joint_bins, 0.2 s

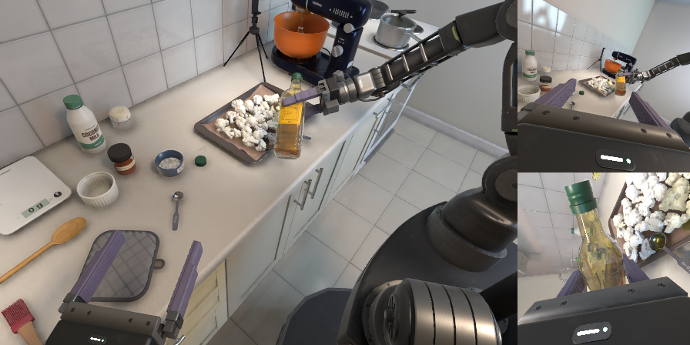R joints 5 25 -12 115 87 51 109, 600 -119 143, 57 75 -35, 4 -44 -90, 65. L joints -57 -65 -79 101 3 73 96, 399 417 263, 59 -80 -7, -80 -59 10, 110. Torso joints 595. Camera 171 466 653, 45 -50 -74, -69 -72 7

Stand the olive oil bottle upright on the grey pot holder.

115 127 139 133 140 112 115 139 128 128 128 128 128 128 128 255 128
